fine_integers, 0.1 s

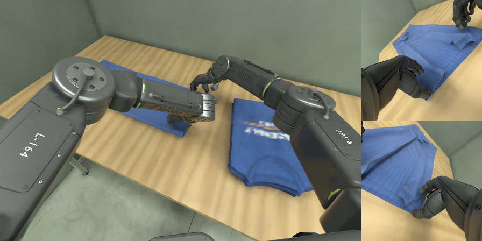R 688 -148 47, 3 -3 -100, 64 77 0, 44, tips 12 11 104, 18 68 105, 3 68 105, -10 68 102, -23 70 92. L 533 -54 47, 6 -6 -100, -70 -71 0, 45, tips 12 -10 104, 18 -68 105, 3 -68 105, -11 -68 102, -23 -71 92. Base. Head -6 52. Camera 130 -9 576, 62 -6 -79, -10 -99 0
68813,-14814,4689,10558,29235,-253,4435,1231,1089,10421,1772,6774,10536,349,6794,10526,-1048,6839,10197,-2337,7001,9170,53319,-5400,4713,28728,-11814,1243,4530,1212,-1042,10442,1796,-6819,10521,323,-6845,10485,-1077,-6837,10240,-2299,-7067,9217,0,0,0,-1002,8997

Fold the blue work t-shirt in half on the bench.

68692,-14967,4566,10557,29234,-249,4463,1233,1069,10420,1772,6790,10537,351,6803,10527,-1043,6777,10200,-2331,7011,9168,53229,-5473,4535,28730,-11814,1236,4555,1221,-1022,10441,1792,-6836,10522,326,-6856,10485,-1073,-6808,10242,-2290,-7065,9218,4,-2,2,-982,8997
